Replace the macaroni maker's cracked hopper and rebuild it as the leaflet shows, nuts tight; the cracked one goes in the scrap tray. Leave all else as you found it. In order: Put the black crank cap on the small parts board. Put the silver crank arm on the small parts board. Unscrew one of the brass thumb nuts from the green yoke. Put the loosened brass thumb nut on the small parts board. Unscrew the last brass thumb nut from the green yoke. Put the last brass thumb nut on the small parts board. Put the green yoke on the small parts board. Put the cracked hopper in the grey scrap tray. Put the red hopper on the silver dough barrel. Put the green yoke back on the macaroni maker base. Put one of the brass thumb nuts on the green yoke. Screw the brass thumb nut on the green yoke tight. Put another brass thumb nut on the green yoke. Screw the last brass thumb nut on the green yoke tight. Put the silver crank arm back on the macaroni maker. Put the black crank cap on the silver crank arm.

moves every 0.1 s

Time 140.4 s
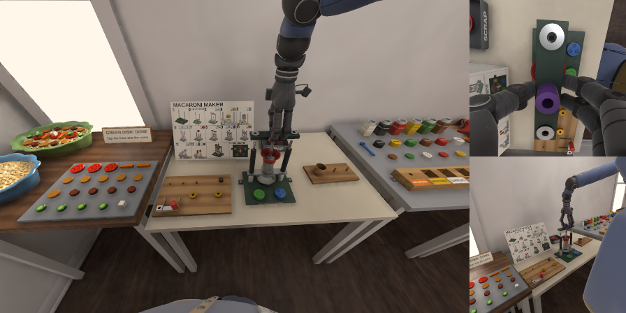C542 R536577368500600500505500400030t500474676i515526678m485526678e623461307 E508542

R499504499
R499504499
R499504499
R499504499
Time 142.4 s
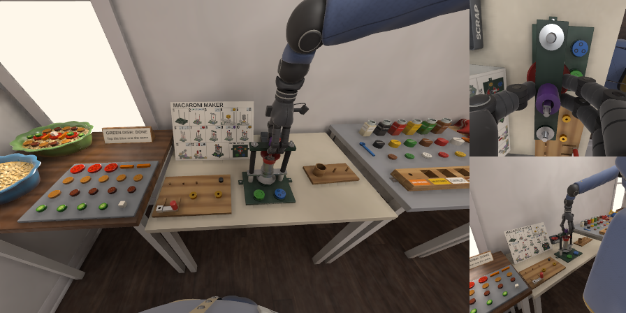C542 R536590368497600503504503400030t500474676i515526678m485526678e628468311 E508542

R498503500498500498500
R498503500498500497500
R498503500
hold
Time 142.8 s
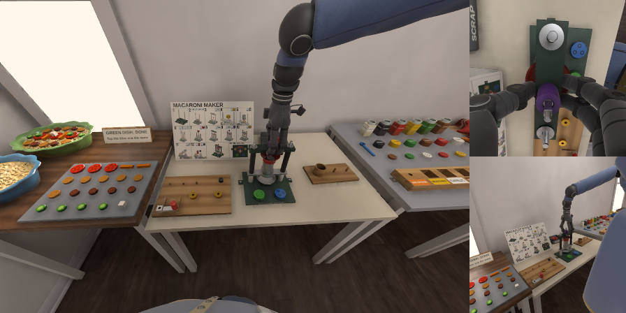C542 R536593368500600500504500400030t500474676i515526677m485526678e625468314 E508542

hold
R499500499
hold
hold
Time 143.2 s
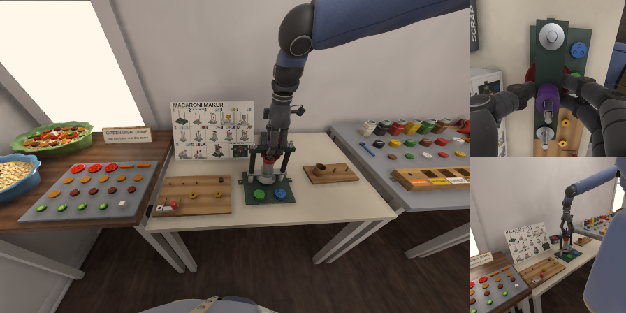C542 R535593368500600500504500400030t500474676i515526677m485526678e624468314 E508542

R499498499
hold
hold
hold
Rt500517495i500486496m500486496
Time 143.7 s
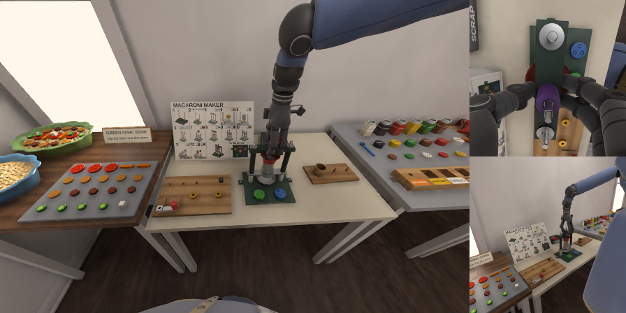C542 R536593368500600500504500400030t500474676i515526677m485526678e625468314 E508542

R499499499t500508497i500493498m500493498
Rt500500499i500501500m500501500
Rt500499500i500502500m500502500
Rt500498500i500503500m500503500
Rt500497500i500504500m500504500
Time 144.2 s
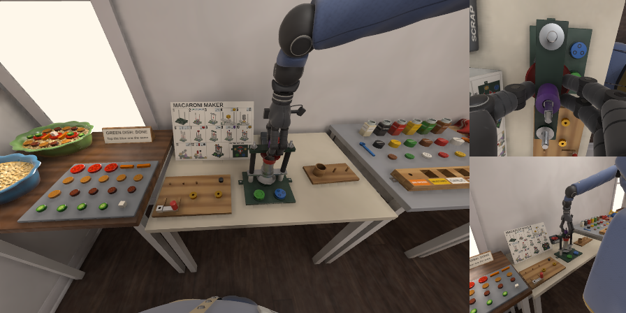C542 R536593368500600500504500400035t500471676i515529678m485529678e625468314 E508542

Rt500491500i500508500m500508500
hold
hold
hold
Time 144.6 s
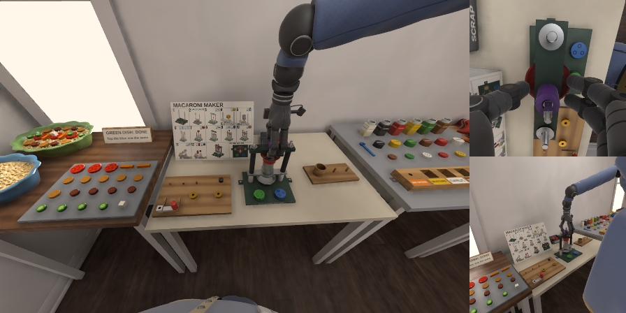C542 R536593368500600500504500400051t500463676i515536678m485536678e625469314 E508542

hold
R498494499
R499486499
R499472499
R499458499m500499500e498482483
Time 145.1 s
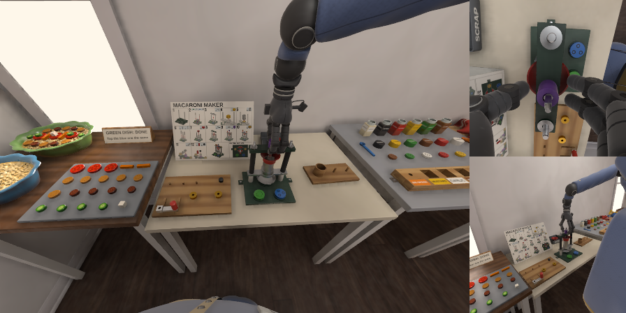C542 R536587368500600500504500400051t500462676i515536678m485536678e625466311 E508542

R494452498500498500500t500504500i500496500m500495500e493477481
R487453496499496499500
R474464492499495499500t500504500
R460478489500494500500t500503500
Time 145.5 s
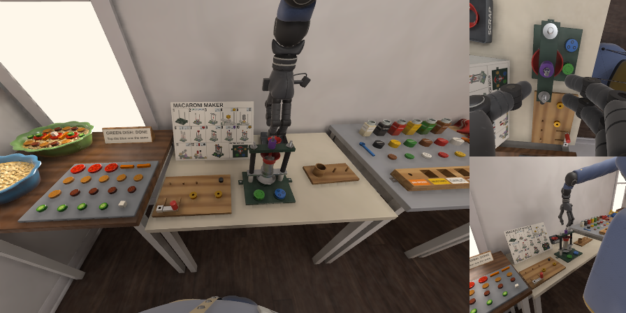C542 R530568367500600500509500400044t500466676i515533678m485532678e619456305 E508542

R450496485500494500500t500509498i500493499m500493499e469493514
R445509484500494500500t500503500i500498500m500497500e464498521
R443520484500494500500t500499500i500500501m500501500e463504526
R446527484500493500500e464510529
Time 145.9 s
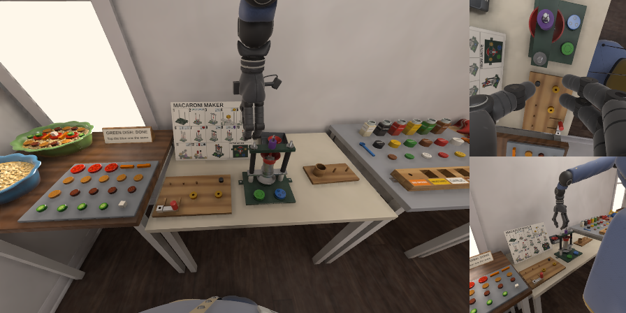C542 R508571361501600500518500402036t500470676i515530677m485529678e604454313 E508542

R449532484500493501500e464513530
R451535485500493501500t500498501i500501500e464516531
R453538486500494501500e462519531
R455541487500494501500e461522531
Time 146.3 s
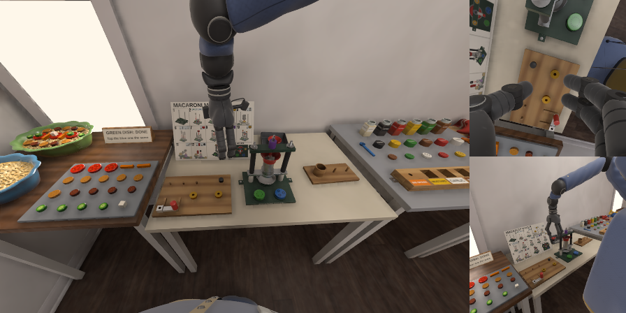C542 R488586355501600500528500404042t500467677i515532678m485532678e586459326 E508542

R457543487500493501500e461523530
R458544487500493501500e460525528
R460546488500493501500e459528527
R462548489500494501500e458530525
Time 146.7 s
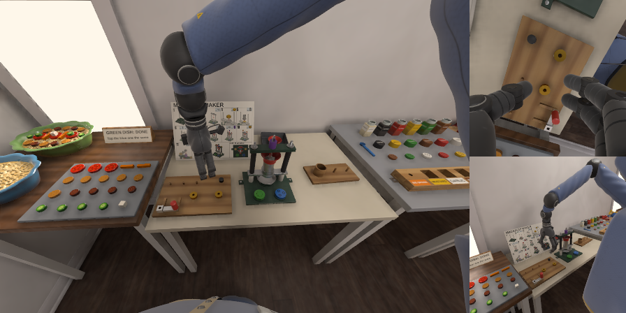C542 R470605350501600500537499407043t500467677i515532678m485532678e568469337 E508542

R465546490500494501500
R471543491501494501500
R479534494501496501500
R487525496500497501500
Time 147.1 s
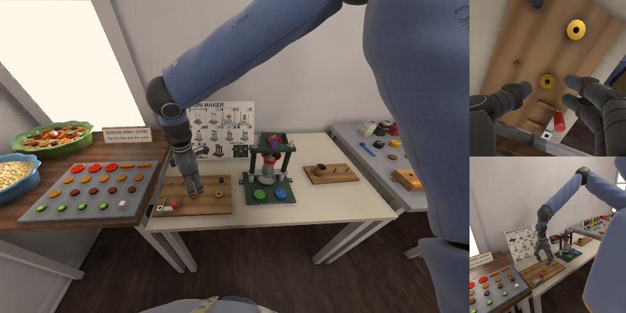C542 R458623346501600500545499411043t500467677i515532678m485532678e552481345 E508542

R494514498
hold
hold
R500499499501500500500
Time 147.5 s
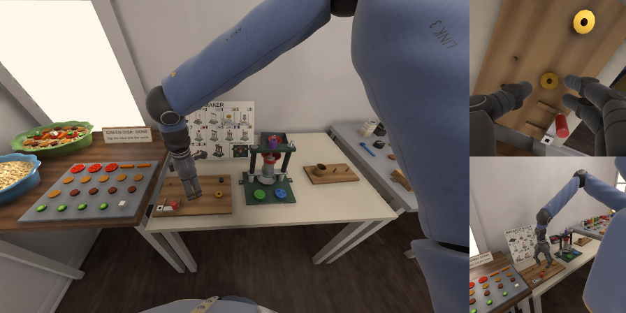C542 R457627346500600499546499411043t500467677i515532678m485532678e550484347 E508542

hold
R499501499
R499508499e497505503
R499515499e495509505
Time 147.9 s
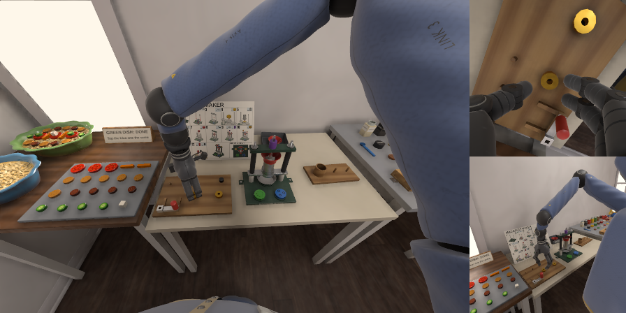C542 R457629346500600500546500411043t500467677i515532678m485532678e550484347 E508542

R498517499
R498516499t500506500i500495500m500496500
R499513499t500508500i500493500m500493501
R500509499t500506498i500495499m500496499
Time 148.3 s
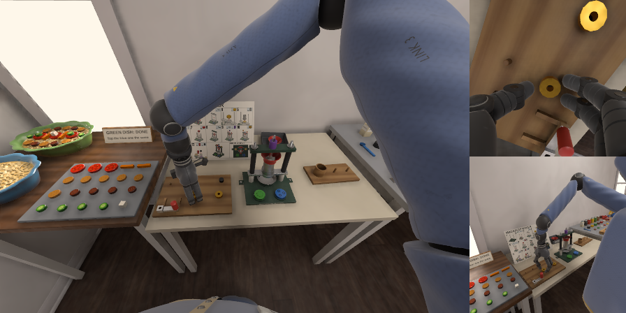C542 R456636346500600500546500411035t500471677i515528678m485529678e547489350 E508542

Rt500504500i500497500m500497500
Rt500505500i500495500m500495500
Rt500503501m500496501
Rt500505500i500495500m500496500
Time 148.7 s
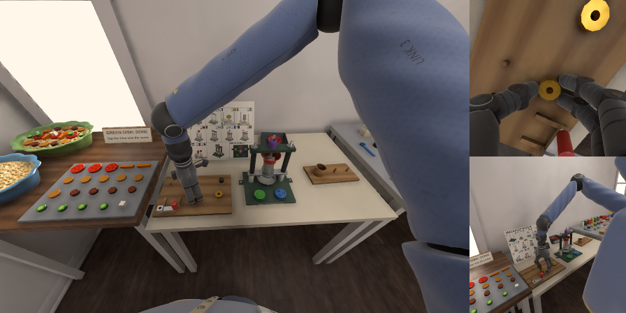C542 R456637346500600500546500411025t500476677i515524678m485524678e547490350 E508542

R499500500i500495500m500495500
Rt500507497i500495498m500495498
Rt500513495i500490497m500490497
Rt500519492i500485494m500486495
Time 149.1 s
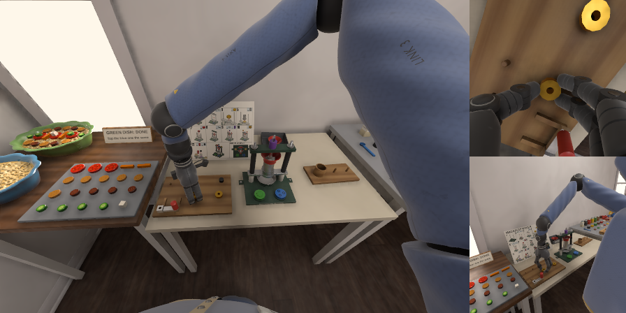C542 R456637346500600500546500411020t500479676i515522678m485521678e547490350 E508542

Rm500487495
Ri500484494m500486495
hold
hold
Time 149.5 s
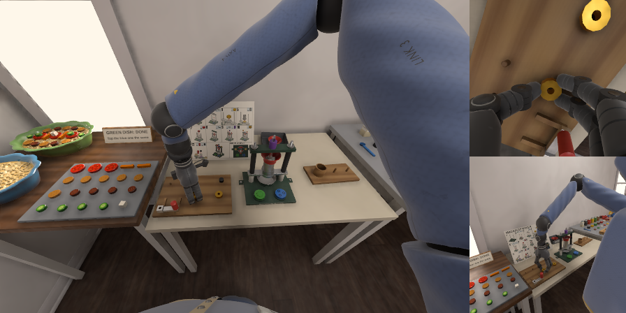C542 R456637346500600500546500411018t500480676i515521677m485521678e547490350 E508542

R499490499500499500500
R500479499
R503464500500497500500e512476488
R507453501500494500500e517468482
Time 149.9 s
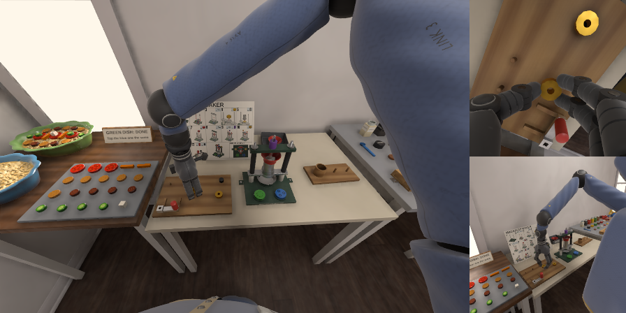C542 R457626346500600500549500413018t500480676i515521677m485521678e550484347 E508542

R513444504500492500500e526463478
R520441506500492500500e533463476
R528442510500492500500e540466475
R534446512500492499500e542469474
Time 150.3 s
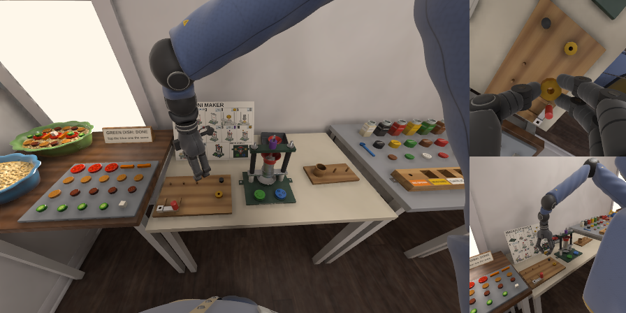C542 R467602350499600501559501419018t500480676i515521677m485521678e563468337 E508542

R540452514499492499500e543473473
R544456515499492499500e544476472
R548461517500492499500e545480472
R551465518500492499500e544483473
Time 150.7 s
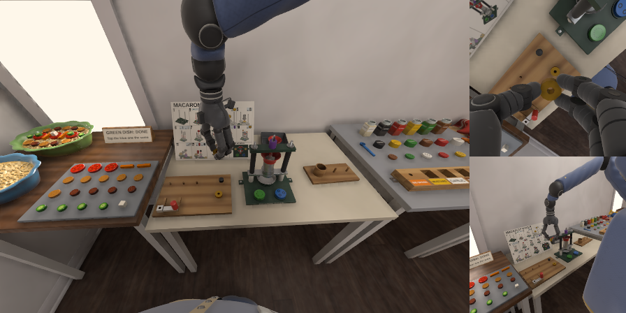C542 R487584356499600500569501427018t500480676i515521677m485521678e583457324 E508542

R553471519500492499500e543487474
R554476520500492499500e540491475
R552482519500492499500e536495478
R547489516500493499500e530497482
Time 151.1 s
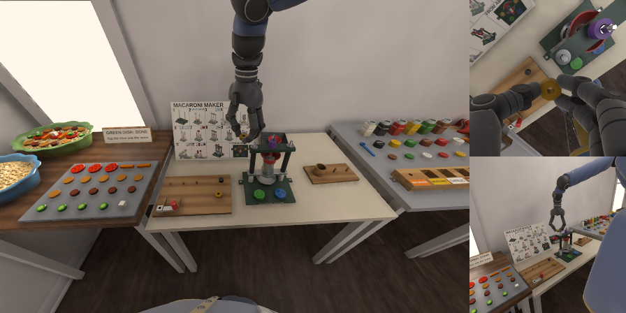C542 R510575365499600500577501436018t500480676i515521677m485521678e601452313 E508542

R534498512500495499500
R520504507500497499500
R508504503
hold
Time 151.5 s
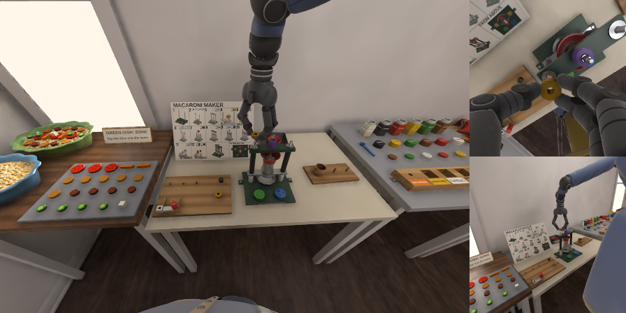C542 R518576368499600499579500439018t500480676i515521677m485521678e607453310 E508542

R498499499501500499500
hold
hold
R498502499500500497500
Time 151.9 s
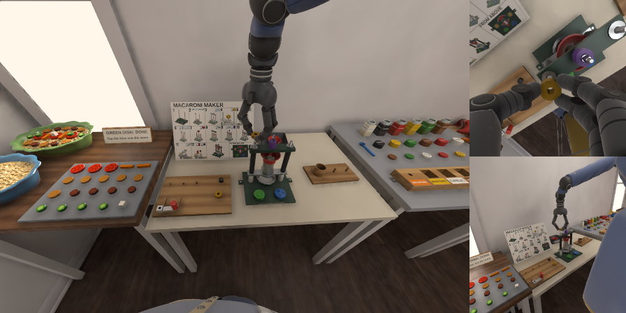C542 R518577368500600500579500439018t500480676i515521677m485521678e607453310 E508542

R496505499500500495500
R494507499501500493500
R494507499501500493500
R496506499500500493500
